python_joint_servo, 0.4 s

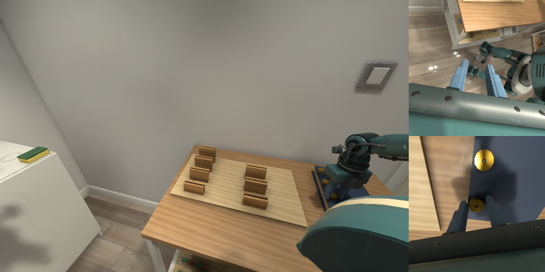R joints 44 116 -75 100 -75 60 11, 215 -613 837, -1 0 -100, -46 -89 1, 34. L joints 132 61 -106 100 -39 87 -24, 399 208 1132, -6 -56 -83, -91 -32 28, 32. Torso joints 328. Base. Head -28 30. Camera 109 -43 1281, 76 -41 -50, -48 -88 0
right.servo_j([0.763, 2.024, -1.317, 1.751, -1.309, 1.047, 0.185])
right.gripper.move(0.034)
left.servo_j([2.300, 1.064, -1.857, 1.739, -0.678, 1.513, -0.413])
left.gripper.move(0.032)
torso.move(0.328)
base.move(0.000, 0.000, 0.000)
head.move(-0.497, 0.520)

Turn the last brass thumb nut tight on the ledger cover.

right.servo_j([0.849, 2.015, -1.368, 1.755, -1.351, 1.072, -0.753])
left.servo_j([2.298, 1.066, -1.859, 1.744, -0.680, 1.509, -0.414])
torso.move(0.330)
